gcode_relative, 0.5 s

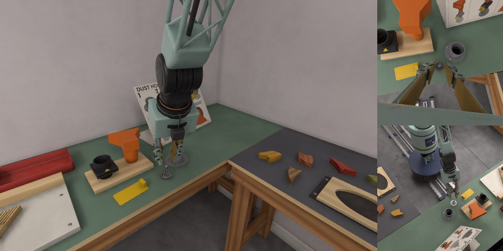R 868 -265 99, 38 -12 -92, -30 -95 0, 36. Camera 396 32 487, 69 -58 -44, -64 -77 1

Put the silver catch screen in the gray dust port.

G91 G1 X9.7 Y-2.6 Z-25.8
